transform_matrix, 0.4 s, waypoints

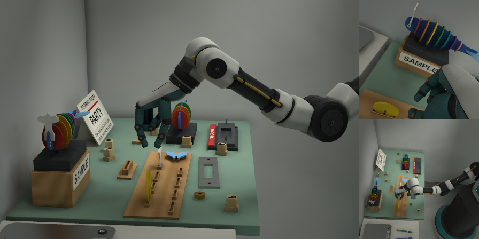R 713 -223 932, 12 20 -97, 88 -48 1, 4, tips 15 33 125, 16 60 126, 6 43 74, -10 40 66, -22 39 60. Base. Camera 1030 1003 1326, -29 -92 -26, -95 30 0
matrix: 0.465 0.877 0.119 0.713 0.854 -0.480 0.201 -0.223 0.233 0.008 -0.972 0.932; gripper: 0.004; thumb: 0.015 0.033 0.125; index: 0.016 0.060 0.126; middle: 0.006 0.043 0.074; ring: -0.010 0.040 0.066; little: -0.022 0.039 0.060
base: 0.000 0.000 0.000

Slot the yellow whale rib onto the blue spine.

matrix: 0.365 0.926 0.099 0.726 0.899 -0.378 0.221 -0.198 0.242 0.009 -0.970 0.915; thumb: 0.015 0.032 0.125; index: 0.016 0.061 0.126; little: -0.021 0.039 0.060
